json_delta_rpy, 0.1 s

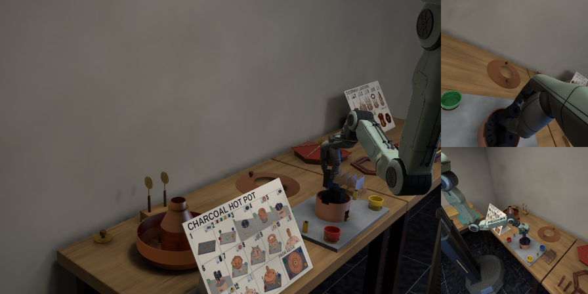R 584 -142 190, 0 1 -100, 99 -17 0, 16, tips 19 33 149, 20 82 150, 8 54 76, -14 52 68. Base. Camera -686 999 872, 83 -45 -34, -47 -88 2

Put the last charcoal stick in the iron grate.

{"arm": {"position": {"x": 0.2, "y": 0.0, "z": -4.1}, "grip": 0.00}}
